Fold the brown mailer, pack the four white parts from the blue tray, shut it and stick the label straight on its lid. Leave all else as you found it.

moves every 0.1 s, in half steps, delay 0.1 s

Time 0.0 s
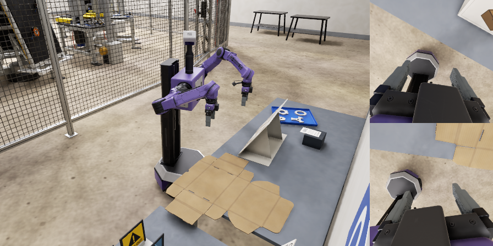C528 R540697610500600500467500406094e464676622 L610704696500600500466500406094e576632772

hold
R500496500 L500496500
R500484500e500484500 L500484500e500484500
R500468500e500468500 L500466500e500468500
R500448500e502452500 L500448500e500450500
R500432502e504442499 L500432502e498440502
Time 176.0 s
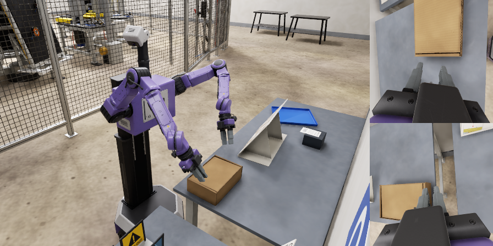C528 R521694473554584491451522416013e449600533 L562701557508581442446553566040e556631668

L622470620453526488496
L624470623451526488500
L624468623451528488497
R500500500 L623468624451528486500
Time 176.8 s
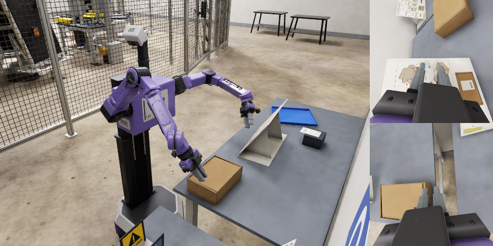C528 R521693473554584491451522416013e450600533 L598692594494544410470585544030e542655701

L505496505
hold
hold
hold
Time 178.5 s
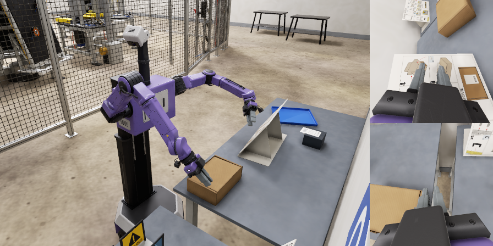C528 R528700473563575477465501406013e442603520 L600691595493541409471586541030e542655701

R469520518461482535500e433532423
R452516528468476546500e429538424
R437510538473466557500e424542428
R423500549482456564500e420546433
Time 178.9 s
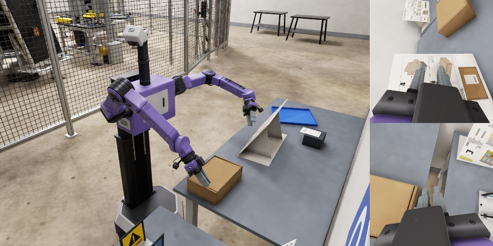C528 R525703475554577466474477406013e433607509 L600691595493541409471586541030e542655701

R414490558489446569500e417550437
R405478565495434570500e416552445
R399464566502424567500e415552451
R395454563508416562500e416552459
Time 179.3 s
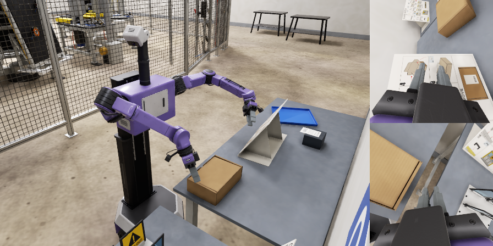C528 R513703483535589470507466406013e421614499 L600691595493541409471586541030e542655701

R394444557511410556500e420552466
R395440549514406550500e425552472
R398436540513404542500e430548479
R405438530514408534500e436544484
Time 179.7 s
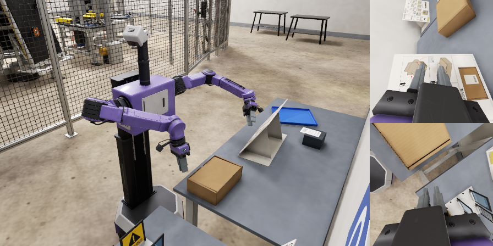C528 R496694493514598487561481423013e405623493 L600691595493541409471586541030e542655701

R413442521513414526500e441536490
R424448513511424522500e451536492
R434456508508434515500e458528497
R447466503506448513500e468522498
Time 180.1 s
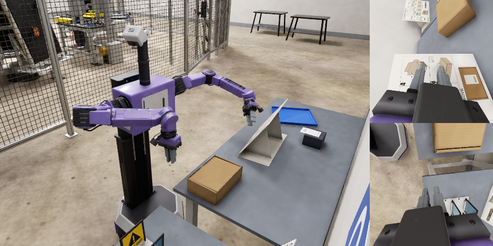C528 R484686496505600496588494452013e398628491 L600691595493541409471587541030e542655701

R462474501503462508500e478514499
R476484499501476506500
hold
hold
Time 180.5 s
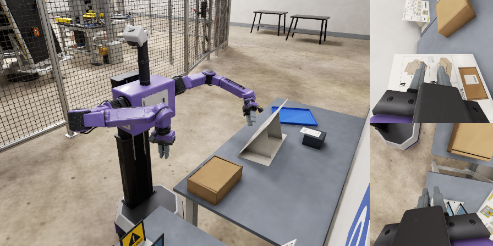C528 R477681497500600500597499476013e393631491 L600691595493541409472587541030e542655701

hold
R500500500
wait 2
B498500503
B490500512
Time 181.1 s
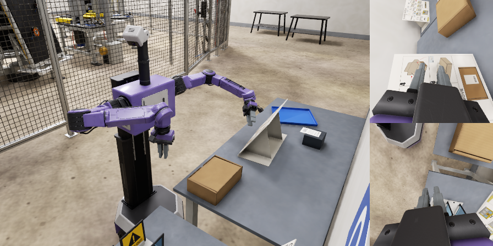C528 R477681497500600500597500477013e393631491 L600691595493541409471586541030e542655701

B476499528
R497496506 L497496508 B462498546
R495494511 B451497560
R497494510 L495494511 B443497569
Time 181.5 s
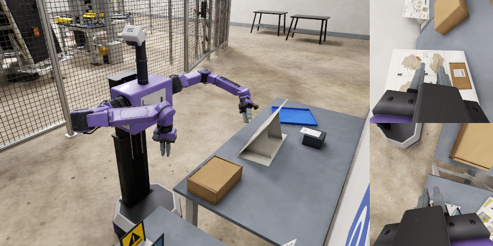C528 R479682504499600500599501484013e396631494 L595692611499542409468586540030e530655713

L498498504 B438496573
B438496574
B442496570
B450497560
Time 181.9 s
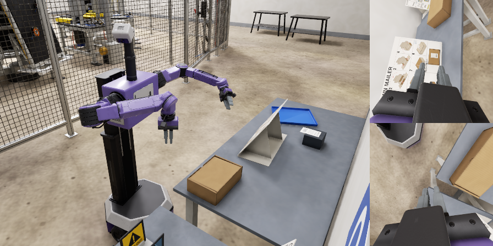C528 R481681530500600500600500504013e402631502 L573691658518541411461586532030e489655744

B460498547
L503502494500500500500 B474499530
R505504495502500500500 L505502493 B488499514
R505504495 B503500510
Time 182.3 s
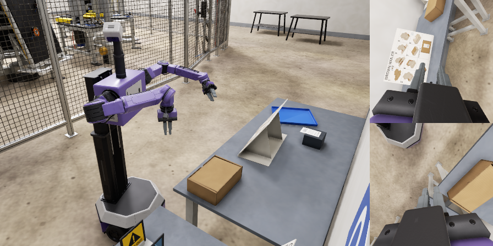C528 R478680548500600499598500518013e405631509 L552691688530541414458587526030e457655761

R505504495 L507504493 B516500520
L506504499 B527500538
B537501553
R506500503 B545502566
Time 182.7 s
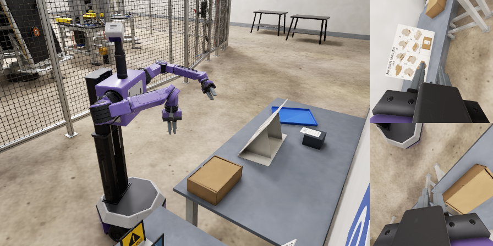C528 R487681550500600500597500522013e415631508 L554691693534541416457587524030e456655762

L501502504 B552503575
R506500503 B556504579
B558504582
B556504580
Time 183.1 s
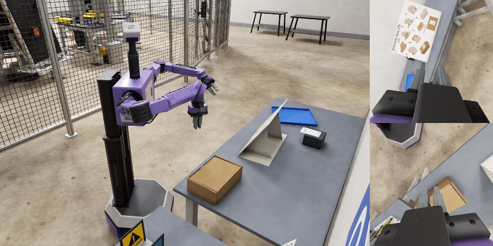C528 R523681566500600500591500541013e460631511 L560691719550541424452587515030e450655768

B553504575
B547503567
B540503555
R496500498 B530502541
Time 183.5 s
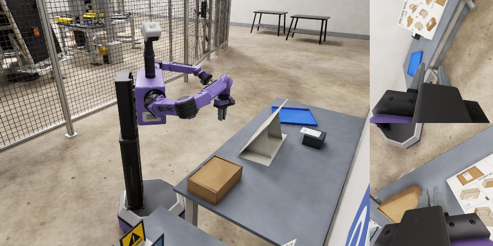C528 R557681591500600500581500559013e507631524 L561691748565541436450587505030e443655773

B520501526
R495498495 L499498496
R493498493 L499496494
hold
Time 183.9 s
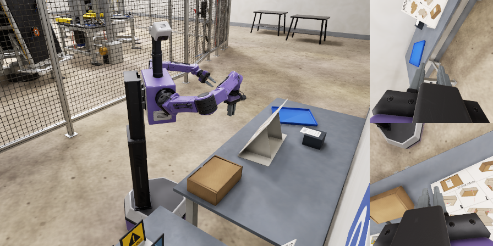C528 R569681603500600500575500566013e525631532 L561692760570541441450587501030e440655774

hold
hold
hold
hold
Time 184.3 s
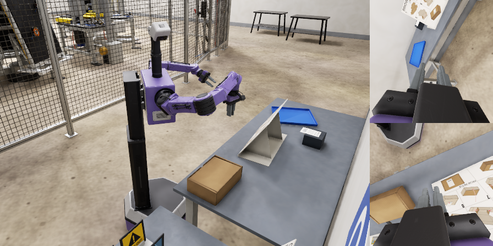C528 R568681602500600500576500565013e524631531 L561691759570541441450587501030e441655774

hold
B501500499
B506500492
B516500479
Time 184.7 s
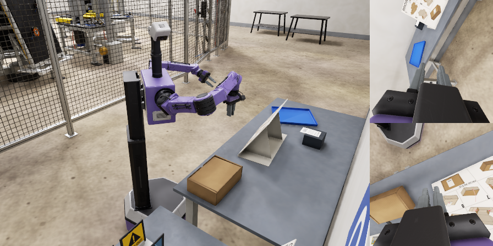C528 R568681602500600500576500565013e524631531 L561691759570541441450587501030e441655774

L504502499 B527499464
R506504497 B538498449
L511504495 B546497437
B554496429
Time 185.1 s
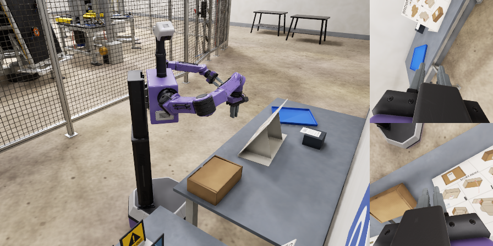C528 R574681594500600500581500559013e524631526 L579691751565540435451587505030e462655776

L504500497 B558496424
B561496421
B562495420
R498500498 B561495421
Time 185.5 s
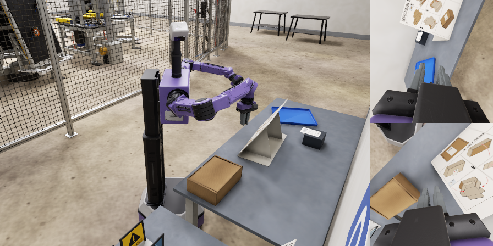C528 R584681571500600500591500541013e521631516 L623691723550541424452587515030e513655773

L499498496 B557496426
B551497436
B543497445
L496496503 B534498456
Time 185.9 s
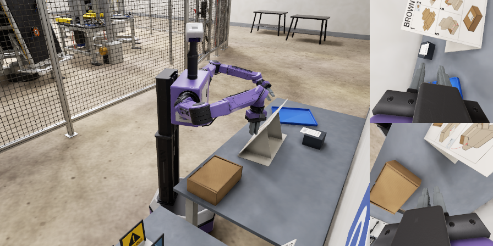C528 R591681544500600500598500519013e516631504 L663692683531541414457586526030e571655755

R498498502 L496498503 B523499470
L495498505 B512499486
R499498506 L495498509
R497496506
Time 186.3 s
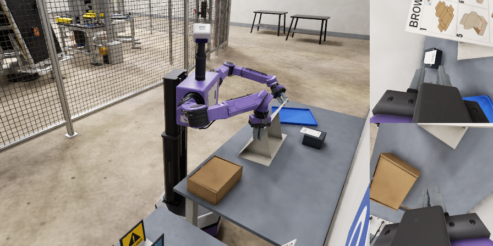C528 R592681534500600500599500511013e514631501 L674692668524541412459586529030e584655749

hold
hold
hold
hold
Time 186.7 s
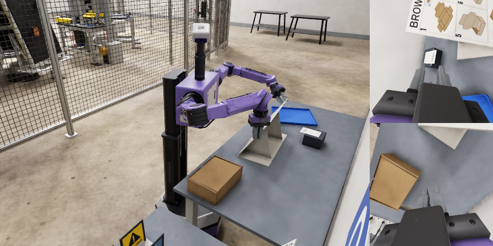C528 R591681535500600500599500511013e515631501 L674691670525541412459587529030e583655749

hold
L524526483 B500500500
L551554464500502500500
L574578443500504500500
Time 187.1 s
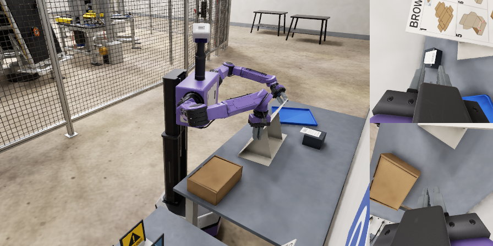C528 R591681535500600500599500511013e515631501 L674692669525541412459587529030e584655749

L583588432
L581588421
L572584410500502498500
L557576396
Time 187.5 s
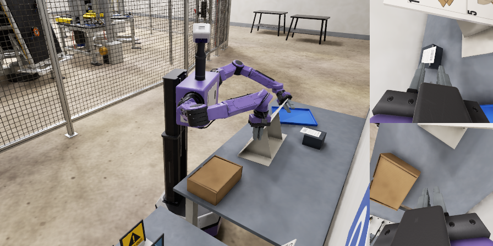C528 R592681535500600500599500511013e515631501 L685703660522541411460587530030e600650738

L544566391
L529548413
L515528445500498500500
hold
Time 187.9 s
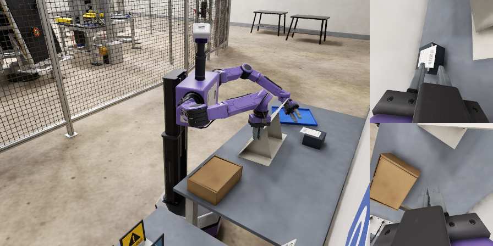C528 R591681535500600500599500511013e515631501 L693714645521541411460587530030e612654723

hold
hold
hold
L510512471
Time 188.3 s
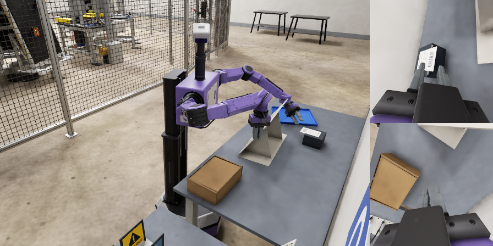C528 R591681535500600500599500511013e515631501 L694715642522541411460587530030e613654721

L517524446
L519530432
L518530434
L512524449
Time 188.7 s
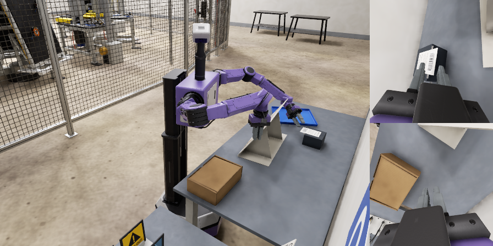C528 R591681535500600500599500511013e515631501 L695718637522541411460587530030e616656717

L508516465
L505510476
L504506486500498500470
hold
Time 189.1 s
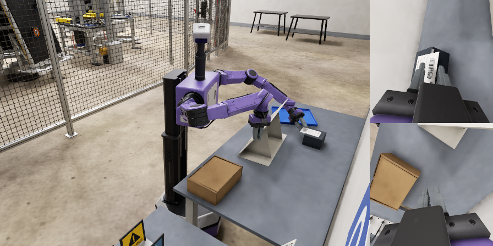C528 R591681535500600500599500511013e515631501 L697721630522541411460587530030e618659711

L503500494
L503516494504500502500
hold
L502520496
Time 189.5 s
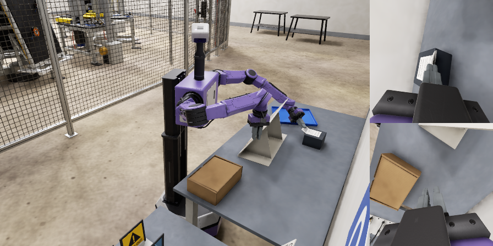C528 R591681535500600500599500511013e515631501 L697719630524539411461588528000e618659711

hold
hold
hold
L501512496
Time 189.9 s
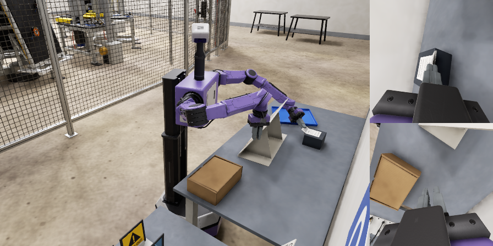C528 R591681535500600500599500511013e515631501 L697719630524539411462588529000e618659711

L498504498
L496490499
L492474503
L487452504
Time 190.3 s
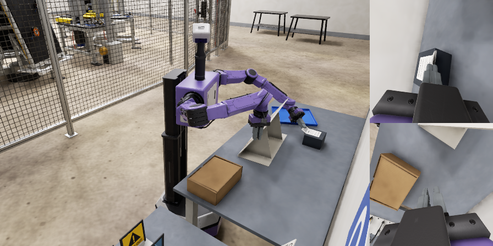C528 R591681535500600500599500511013e515631501 L697719629523540411461587529000e618658712

L483428510
L488404515
L496386520
L509372527
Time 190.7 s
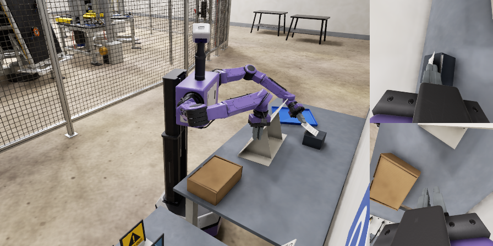C528 R591681535500600500599500511013e515631501 L695706631523541412460587530000e615650717

L518360531
L523350525
L525340513
L522336501
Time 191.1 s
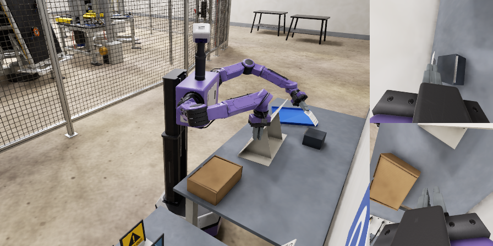C528 R591681535500600500599500511013e515631501 L698687635523541412460587530000e613643720

L523334495
L521332493
L521340495
L515380496
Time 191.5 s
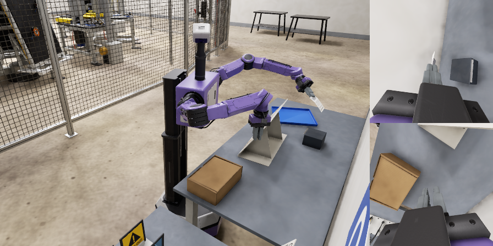C528 R591681535500600500599500511013e515631501 L701663635522541412460587530000e612633717

L508428497
L504470499
hold
hold
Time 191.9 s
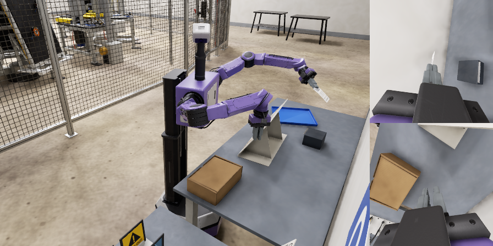C528 R591681535500600500599500511013e515631501 L703651634522541412460586530000e612628713

hold
hold
hold
L498500500
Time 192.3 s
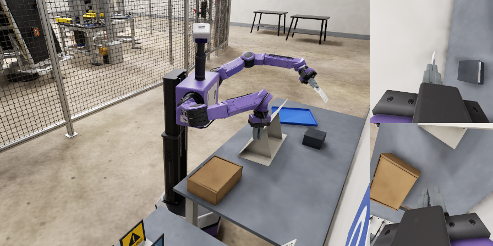C528 R591681535500600500599500511013e515631501 L703651634522541412460587530000e612628713

hold
hold
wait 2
B499500494
B496500483
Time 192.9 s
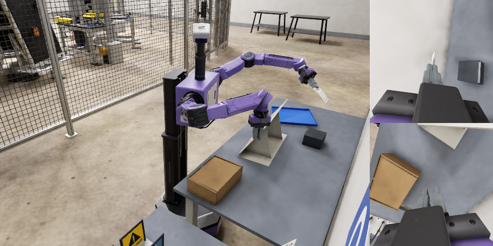C528 R591681535500600500599500511013e515631501 L702651634522541412460587530000e612628714

B493500470
R496500498 L497498496 B490500457
R494500497 B488501446
L497500494 B486501436
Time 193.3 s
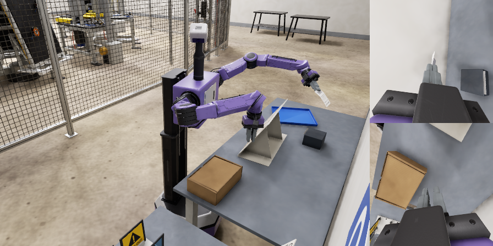C528 R580681530500600500600500503013e503631503 L699651618514541410463587533000e615628707

R496500498 B484501429
B482501423
L498498500 B481501418
B481502415
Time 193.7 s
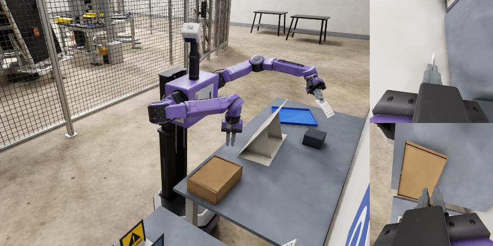C528 R551681521500600500598500483013e472631509 L686651584496541409470586540000e622628689

L498498500 B481502415
B481502417
L500500500 B482501422
B483501427
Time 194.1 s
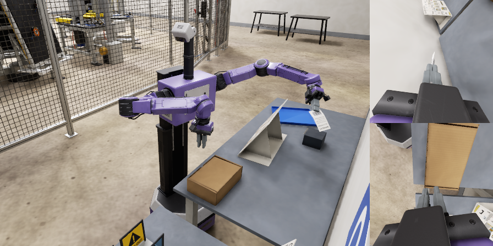C528 R517681518500600500592500460013e438631526 L663651548475541412480586546000e625628665

B485501435
L502500502 B487501444
R502500500 B490501455
B492501467
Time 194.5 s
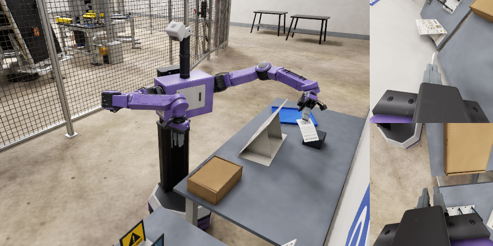C528 R491681522500600500583500445013e413631544 L640651525460541418489587549000e623628646

L506502503 B495500479
R504500501
R504500501 L506500503
hold
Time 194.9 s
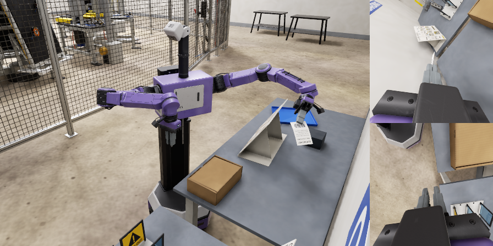C528 R484681524500600500580500440013e405631552 L633651520456541420491587549000e622628639

hold
hold
hold
L500500502
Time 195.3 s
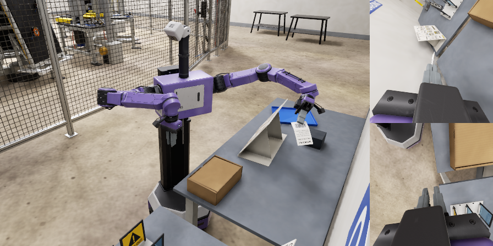C528 R485681524500600500580500440013e406631552 L633651520456541420491587549000e622628640

hold
hold
hold
hold
R528520467 L452502498500490500500
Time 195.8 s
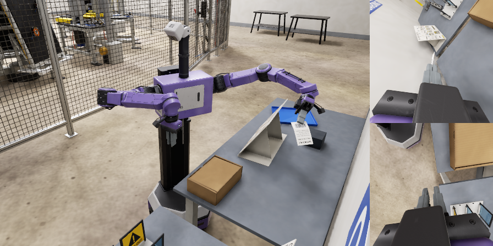C528 R485681524500600500580500440013e406631552 L634651520456541420491587549000e622628640

R557540433 L402504496500480500500
R583558404500502500500 L358506494500472500500
R593568389e612512442 L340506494500468500500
R597570385e622524443 L331506495500466500500
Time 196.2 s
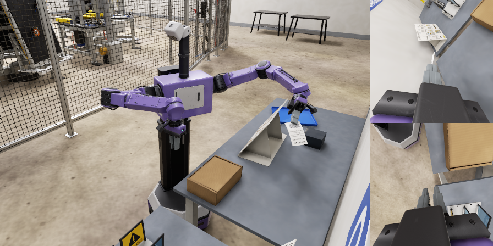C528 R491685517500600501580501440013e413630547 L623651519462541417487586549000e622624646

R597572383498502498500e627532450 L331506497500466500500
R599572384e637540457 L331508499500466500500
R599572384e645548466 L335512499500466500500
R599570384496502499500e656560477 L339522500500466500500
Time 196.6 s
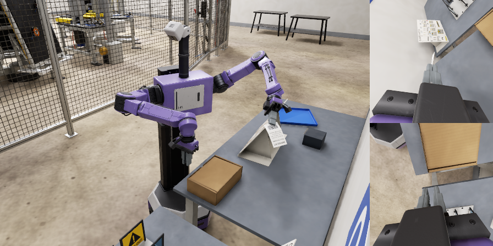C528 R505695499500600501579501439013e432634539 L598652518477541412479586546000e613609648

R595568389 L343536500500466498500
R571552418 L349554501500466498500e320418427
L353570500500466498500e315444420
L359586500500468498500
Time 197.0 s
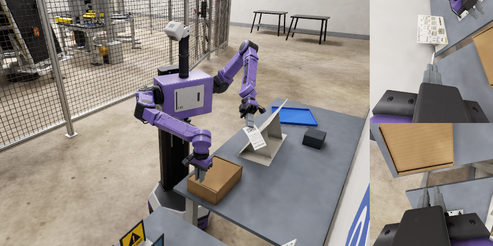C528 R519705483499600501579502439013e456643537 L574656518492541409472586542000e590592640

L363598501500470498500
R502500498498502498500 L369608502498472500500e363526406
L375618500500474500500e410550398
L379622501500476500500e452572389
